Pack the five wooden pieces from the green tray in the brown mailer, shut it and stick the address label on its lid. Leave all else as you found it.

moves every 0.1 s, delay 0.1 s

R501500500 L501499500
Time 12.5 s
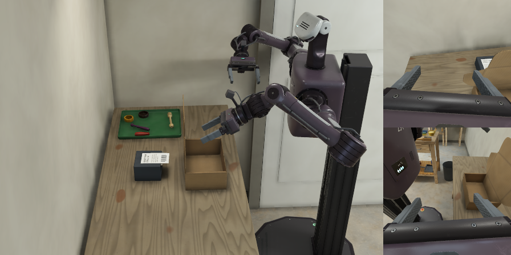C531 R560740750506545411401491489110e627733837 L509728622413549497506517598110e622715577

B500499505
B501498516
B501496532
B502493546
R502499500 B503491557
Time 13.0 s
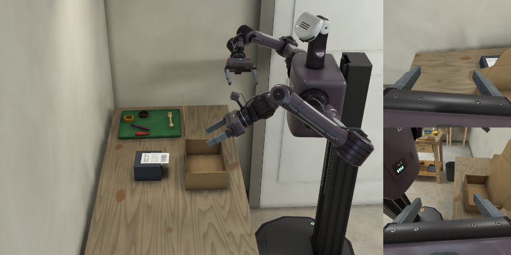C531 R555740745514545412402491480110e615733838 L517728613414549489497517599110e633715578

B503491565
B503491568
B503491567
B503491563
B503492555
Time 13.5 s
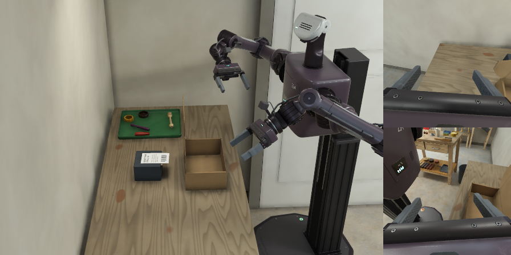C531 R547740729535545418410491456110e580733833 L542728591419549468472517595110e663715586

B502494543
B501496528
B500498513
hold
hold
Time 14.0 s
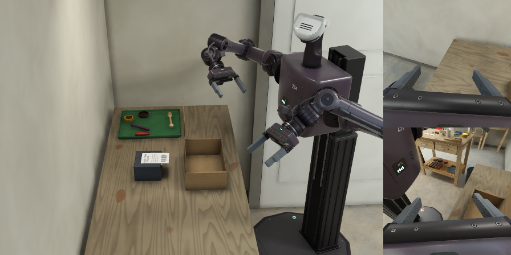C531 R544740723543545422415491448110e568733829 L553728585423549460464517592110e674715592

hold
hold
R496497498502505499500 L496506505501505499460
R491495496505511498500 L492514510502510498460
R489493495507514497500 L489520513503513497460
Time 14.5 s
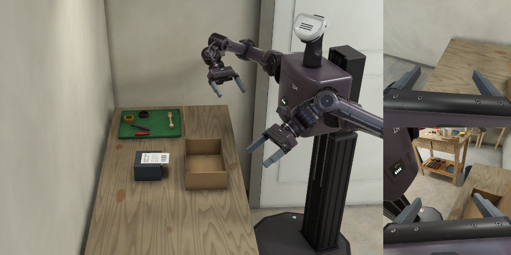C531 R542739722537548420411494455110e568733829 L550732587421551467471516594110e675715592

R488492494508516496500 L487522516503515496500
R486492493509517496500 L485523517504517496460
R485492493508517497500 L485523516504517497460
R486493495508517497500 L486523516504516497467
R487493496508517497500 L487523517504516496500
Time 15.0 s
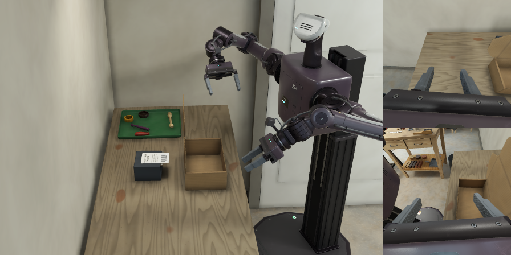C531 R535735718518557420402505482110e569724831 L543743595419558492498511599047e673715591

R486494498507517497500 L487522517504517496500
R486496500507517497500 L487523516503517497500
R485497502506517497500 L487523516503516497500
R485498504506518497500 L488520516504515497500
R485499507506518498500 L491517513503512497500
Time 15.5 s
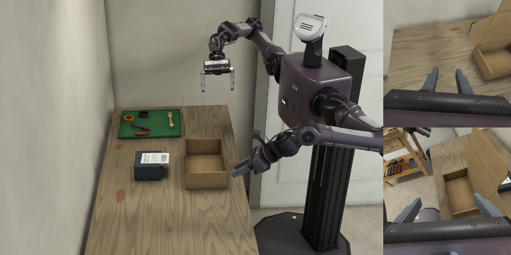C531 R526733718497567426402512516110e574706830 L535756604425563521530503595036e664718586

R485501509506518498500 L494512509502509498500
R486502512505518498500 L498505505
R486505515505518499500
R485507519504518500500
R485509522504519500500 L501499501
